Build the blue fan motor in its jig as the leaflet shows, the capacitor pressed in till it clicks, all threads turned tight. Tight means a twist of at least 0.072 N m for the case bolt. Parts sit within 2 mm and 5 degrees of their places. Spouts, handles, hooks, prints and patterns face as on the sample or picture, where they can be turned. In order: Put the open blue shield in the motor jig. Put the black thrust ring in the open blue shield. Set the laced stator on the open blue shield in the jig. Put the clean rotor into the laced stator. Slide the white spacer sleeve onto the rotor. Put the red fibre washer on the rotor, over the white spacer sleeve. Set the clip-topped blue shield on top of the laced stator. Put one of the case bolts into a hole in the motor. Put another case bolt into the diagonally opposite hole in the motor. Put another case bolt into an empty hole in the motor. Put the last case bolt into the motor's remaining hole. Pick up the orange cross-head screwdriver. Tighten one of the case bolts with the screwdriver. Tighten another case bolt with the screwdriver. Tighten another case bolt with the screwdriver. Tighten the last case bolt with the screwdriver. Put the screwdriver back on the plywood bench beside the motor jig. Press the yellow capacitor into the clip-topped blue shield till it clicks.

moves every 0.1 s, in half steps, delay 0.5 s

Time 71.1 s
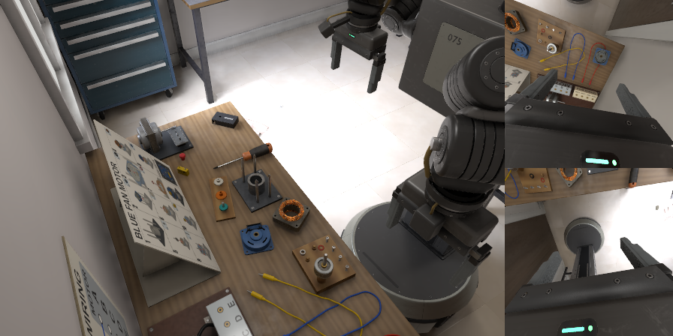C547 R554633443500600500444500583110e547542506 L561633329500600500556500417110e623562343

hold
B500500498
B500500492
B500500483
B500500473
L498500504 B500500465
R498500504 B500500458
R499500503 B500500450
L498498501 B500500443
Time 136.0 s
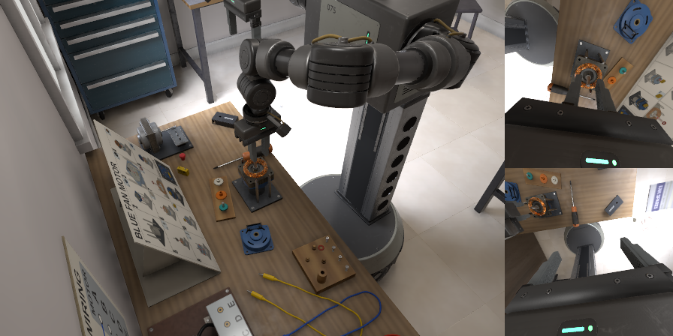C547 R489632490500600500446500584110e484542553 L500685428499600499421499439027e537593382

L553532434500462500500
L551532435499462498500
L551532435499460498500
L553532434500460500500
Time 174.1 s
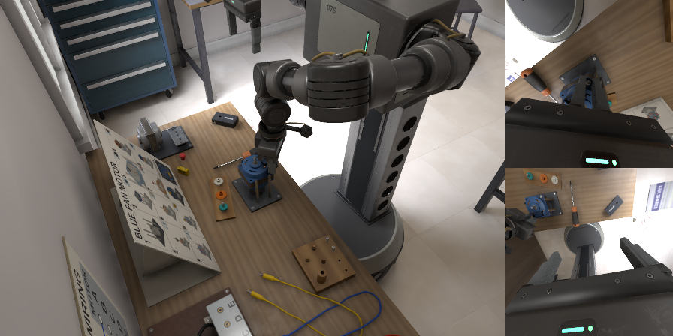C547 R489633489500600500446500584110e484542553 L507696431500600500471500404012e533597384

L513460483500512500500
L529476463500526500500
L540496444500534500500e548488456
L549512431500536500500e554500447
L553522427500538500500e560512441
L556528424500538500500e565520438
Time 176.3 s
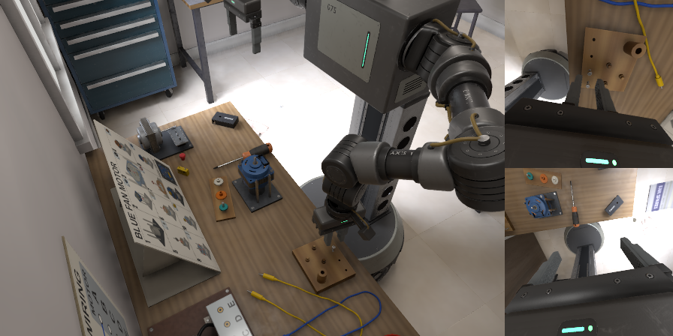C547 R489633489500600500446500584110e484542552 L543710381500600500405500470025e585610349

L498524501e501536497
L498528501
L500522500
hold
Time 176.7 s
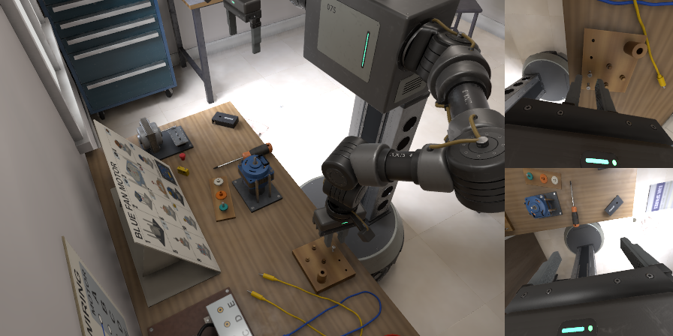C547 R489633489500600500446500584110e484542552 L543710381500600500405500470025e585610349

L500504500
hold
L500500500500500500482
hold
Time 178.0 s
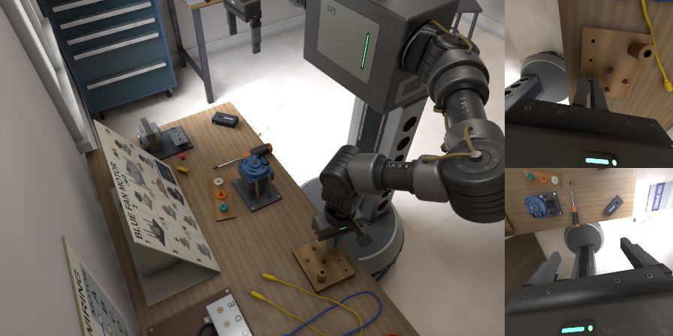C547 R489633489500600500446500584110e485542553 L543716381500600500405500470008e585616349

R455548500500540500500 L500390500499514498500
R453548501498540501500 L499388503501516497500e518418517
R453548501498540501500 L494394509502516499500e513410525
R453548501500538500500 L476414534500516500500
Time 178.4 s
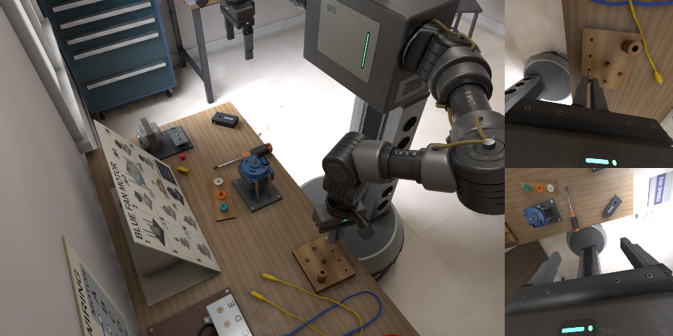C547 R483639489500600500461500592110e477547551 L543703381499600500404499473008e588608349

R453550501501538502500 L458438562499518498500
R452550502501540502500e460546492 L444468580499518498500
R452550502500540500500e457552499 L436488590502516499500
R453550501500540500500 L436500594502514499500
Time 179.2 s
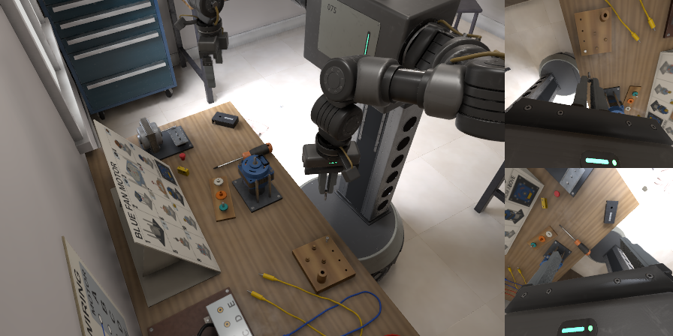C547 R464659490501600500518500598110e461563547 L532672396500600500400500496008e577582360

R491528501501518502500 L435500593500514500500
R497514499 L437500591503514501500
R502502499498502501500 L440502592503514501500
L442512588501516502500
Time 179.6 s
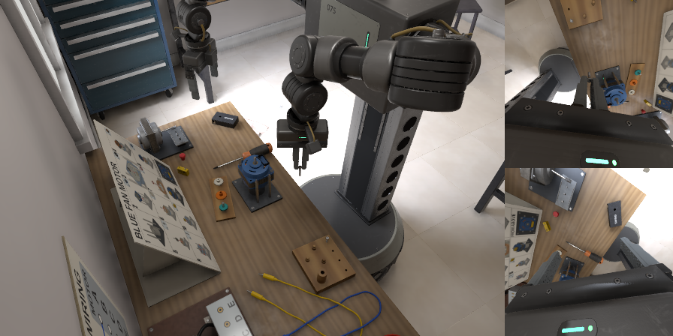C547 R457670490501600500544500590110e454573546 L519672415500600500400500507008e556579372

L445528582501518502500e433518577
L461558555500516500500
L479578527500512500500
L494574509
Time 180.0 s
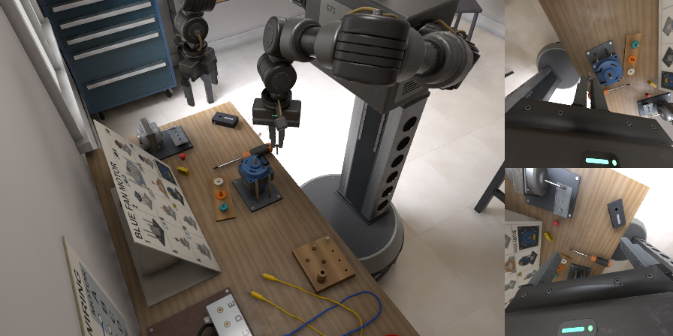C547 R455674490500600500551500586110e452576545 L506672434501600500401501517008e539579388

R501500497 L500548500
L503524498
hold
L500500500
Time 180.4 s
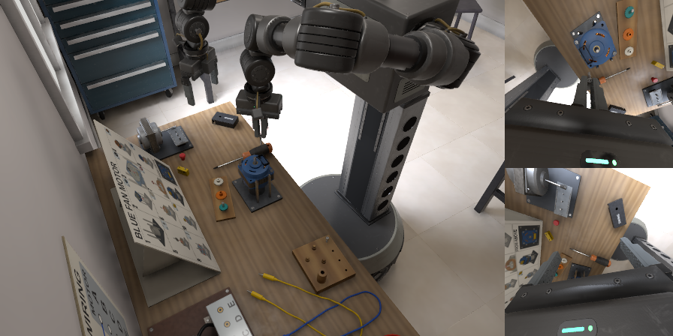C547 R455674490500600500551500586110e452576545 L498683447501600500404501528008e527587400

hold
hold
hold
hold
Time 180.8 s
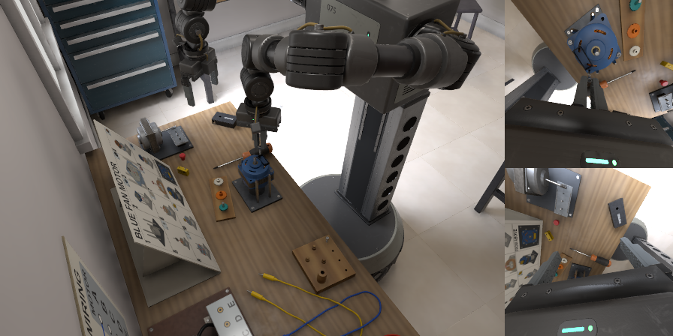C547 R456674490500600500551500586110e452576545 L498689447501600500404500529008e525592400

L500504500
L500510500
L500512500
L500512500
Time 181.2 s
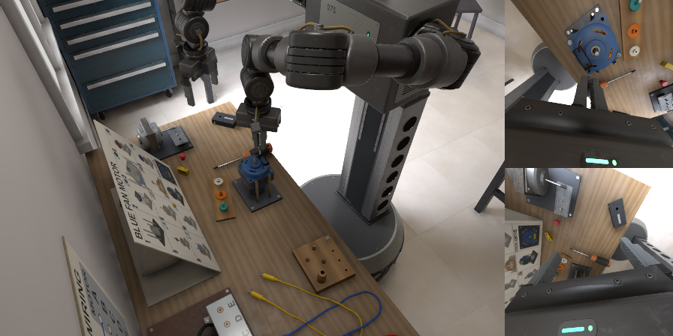C547 R455674490500600500551500586110e452576545 L498690447500600500404500529008e525592399

L500512500
L502512499
L501512497
L499512498
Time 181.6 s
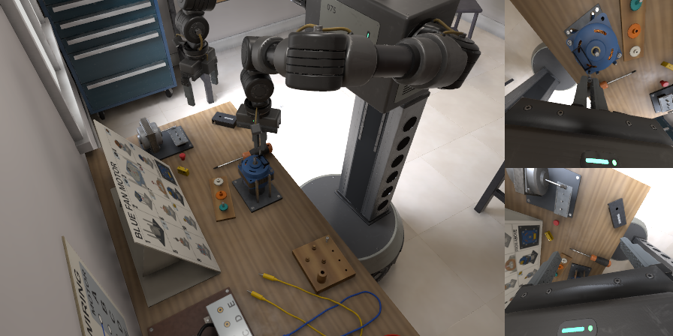C547 R455674490500600500551500586110e452576545 L498691447500600500404500529008e525593399

L500512500
L501510502
L501510502
L500506500
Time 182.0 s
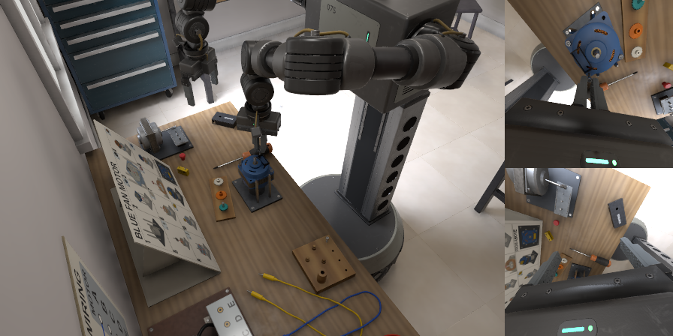C547 R455674490500600500551500586110e452576545 L498694447500600500404500529008e524595399

hold
hold
hold
L500500500500502500505
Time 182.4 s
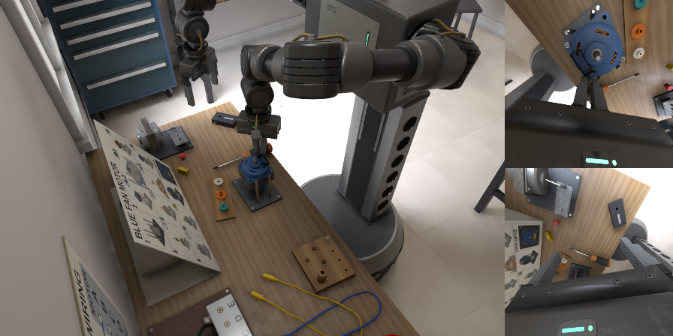C547 R455674490500600500551500586110e452576545 L498696447500600500404500529008e523597399

hold
hold
hold
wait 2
L501478502
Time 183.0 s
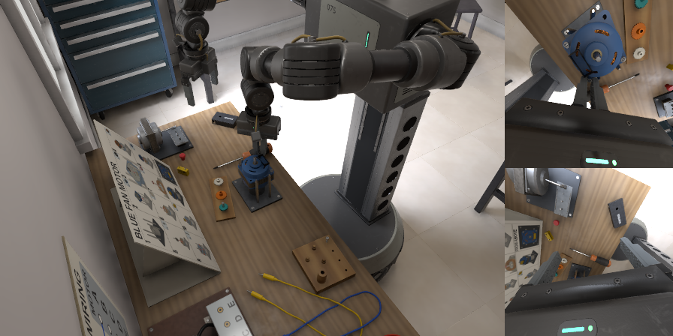C547 R455674490500600500551500586110e452576545 L498696447500600500404500529008e523597399

L504456495500500500513e515460498
L519440474
L536442449
L552458425
L561480410500500500500
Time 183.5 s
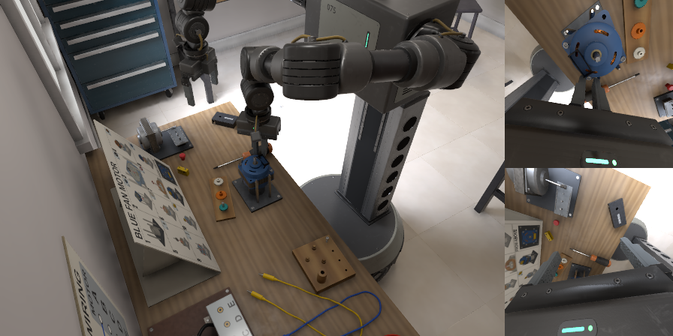C547 R455674490500600500551500586110e452576545 L498696447501600500404500529013e524596399

L564494403
L564498406e579494422
L566500406e586494427
L566500406
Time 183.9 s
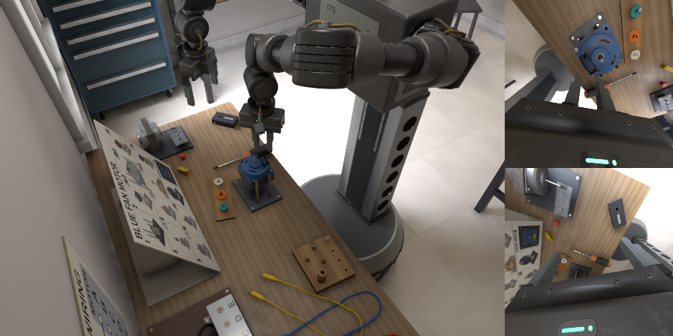C547 R455674490500600500551500586110e452576545 L502685440500600500404500529026e533587391

L566500406
L564502406
L563512409
L561526412e592526452
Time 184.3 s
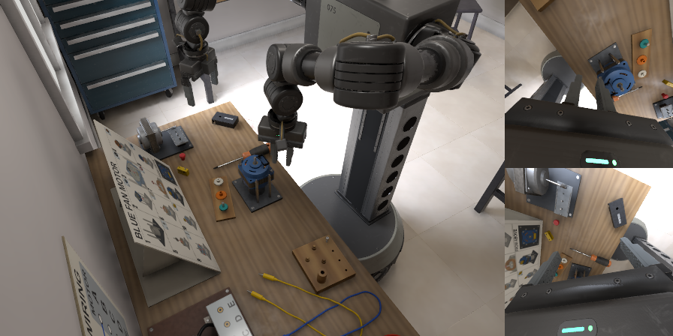C547 R455674490500600500551500586110e452576545 L515683420500600500404500530026e549585374

L553550427499502498500
L539574442
L524594464
L510596482
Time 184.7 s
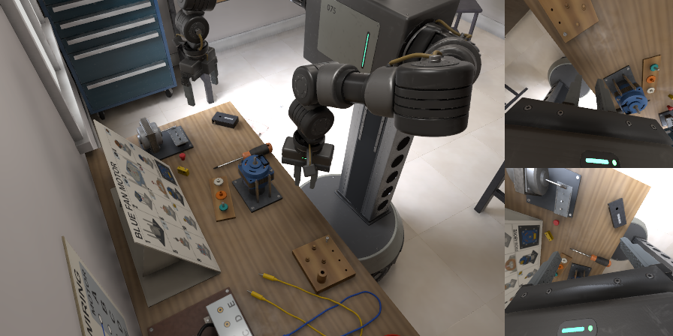C547 R456674490500600500551500586110e452576545 L529684401500600500404500529026e570589360

L503578493e494572487
L500550500
L501524502
hold
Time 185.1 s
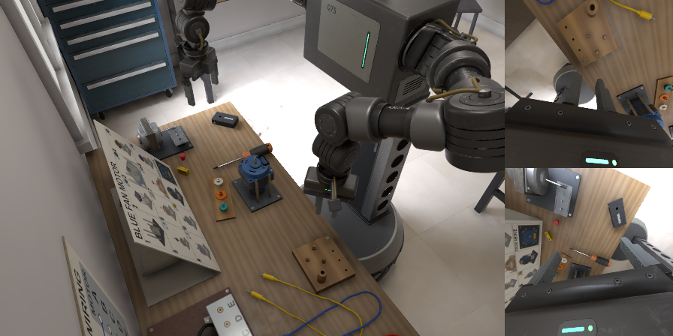C547 R456674490500600500551500586110e452576545 L539696386500600500405500530026e581600352

hold
L500500500
hold
L500508500
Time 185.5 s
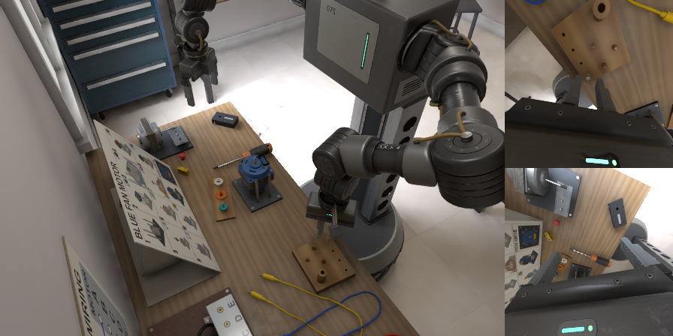C547 R455674490500600500551500586110e452576545 L540710385501600500405501530026e579611351

L500520500501500502500
L500526500
L500524500
L500516500
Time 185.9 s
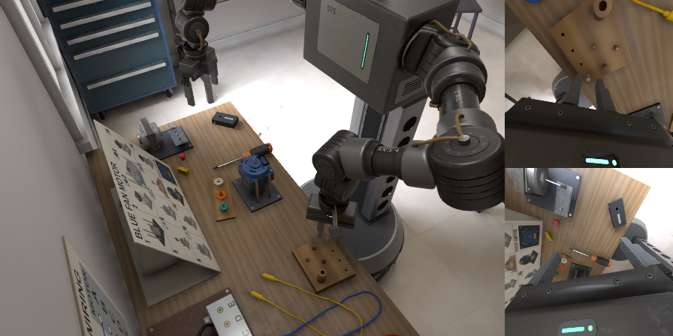C547 R455674490500600500551500586110e452576545 L540710385501600500405501530026e579611351

L500508500
hold
hold
L501500502498500501482
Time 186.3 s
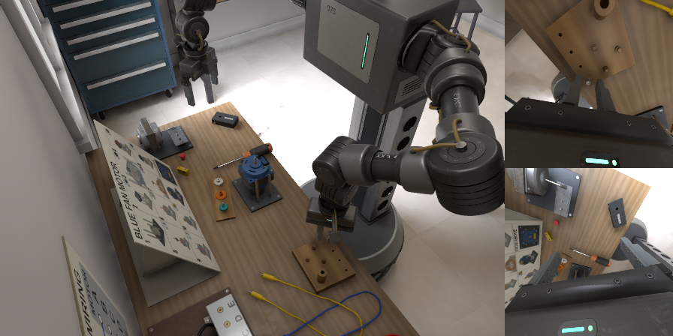C547 R456674490500600500551500586110e452576545 L540715385500600501405500530026e579614350

hold
L500500500500500500500
L500498500
hold
L500500500500500500497
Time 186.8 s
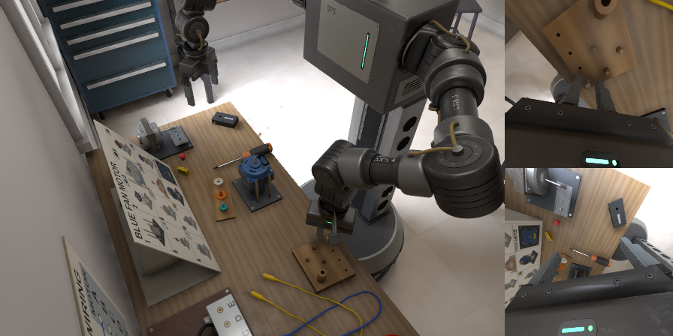C547 R456674490500600500551500586110e452576545 L540716385500600500405500530026e579615350

L500500500
hold
hold
L500480500
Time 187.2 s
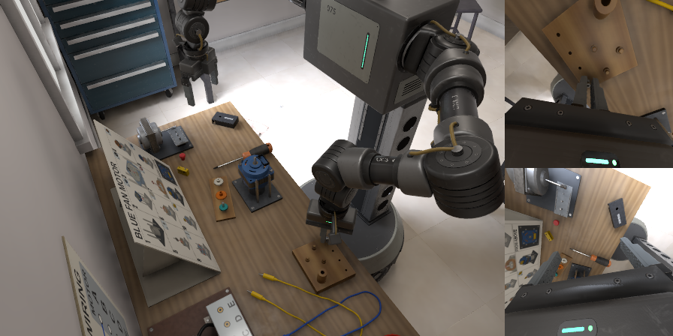C547 R455674490500600500551500586110e452576545 L540716385499600500405500530008e579615350

L500456500
L500430500
L501414502e516438507
L501402502e521428508
L498394501e524426511
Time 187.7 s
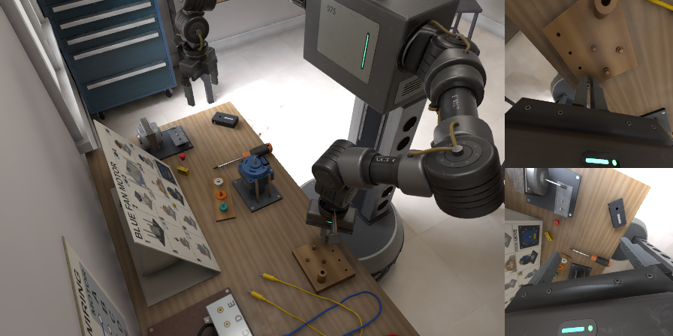C547 R455674490500600500551500586110e452576545 L540716385500600500405500530007e579614350

L493394504e518432514
L484398512e506432520
L458424531e466444528
L432454550e426458537
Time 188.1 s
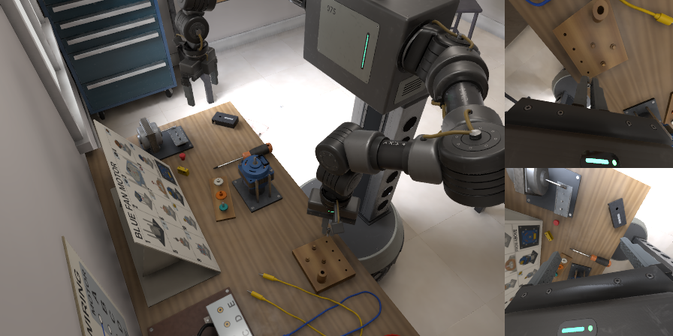C547 R456674490500600500551500586110e452576545 L540700385499600500405499530007e583602351

R498500501 L416482562e402474543
L411494565500498500500
L412500567
L412500567
